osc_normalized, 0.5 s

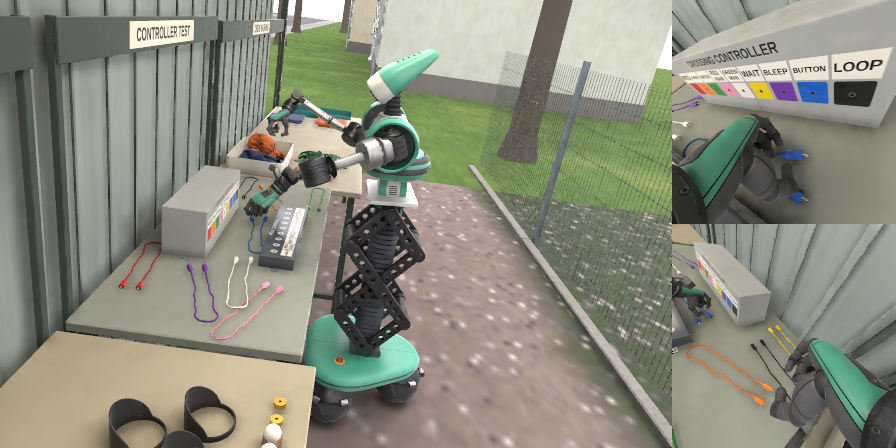R 489 -408 1070, -15 26 -96, 87 49 0, 14, tips 18 26 107, 17 67 107, 6 43 74, -10 40 66, -22 40 59. L 505 50 845, 19 -21 -96, -75 -66 0, 16, tips 17 -25 106, 18 -69 108, 6 -43 74, -10 -40 66, -21 -39 59. Base. Camera 243 2081 1646, -3 -93 -36, -99 -2 13

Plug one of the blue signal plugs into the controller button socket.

[0.000, 0.000, 0.000, 0.000, 0.000, 0.000, 0.70, 0.000, 0.000, 0.000, 0.000, 0.000, 0.000, 0.000, 0.000, 0.000, 0.000, 0.000, 0.000, 0.000, 0.000, 0.000, 0.056, -0.022, -0.044, 0.003, 0.004, -0.351, 0.66, 0.000, 0.000, 0.000, 0.000, 0.000, 0.000, 0.000, 0.000, 0.000, 0.000, 0.000, 0.000, 0.000, 0.000, 0.000, 0.000, 0.000, 0.000]
